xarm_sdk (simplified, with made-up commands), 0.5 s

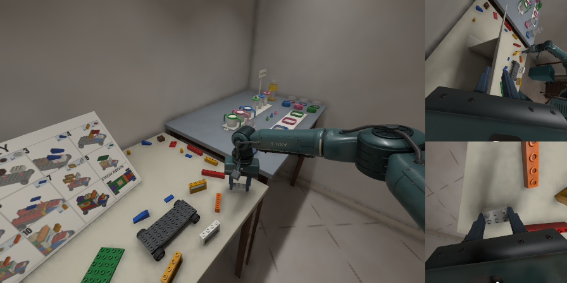R 549 -140 18, 1 -1 -100, 22 98 -1, 46. L 502 507 301, 35 -67 -66, -46 -73 49, 26. Base. Camera 119 -7 489, 84 -7 -53, -8 -100 0
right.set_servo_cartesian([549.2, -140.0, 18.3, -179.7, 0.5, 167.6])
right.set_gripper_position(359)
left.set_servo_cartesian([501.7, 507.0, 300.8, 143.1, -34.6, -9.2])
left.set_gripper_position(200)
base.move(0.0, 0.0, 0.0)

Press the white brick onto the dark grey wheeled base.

right.set_servo_cartesian([549.1, -139.9, 18.3, -179.7, 0.5, 167.5])
right.set_gripper_position(285)
base.move(-0.1, -0.1, 0.0)
